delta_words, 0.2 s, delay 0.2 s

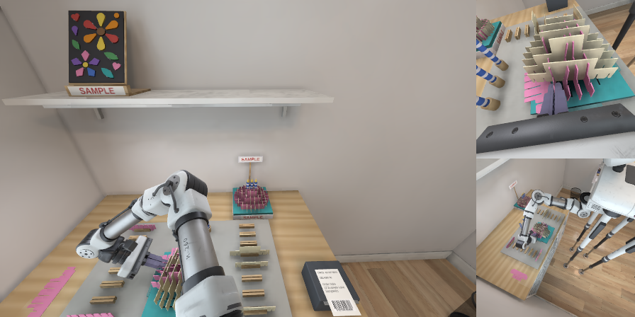R -260 597 304, 80 59 3, 4 0 -100, 1. Base. Camera 656, 0 49 87, 100 0 0

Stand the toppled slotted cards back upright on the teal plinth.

R left 3 near 1 close 1 B500500500
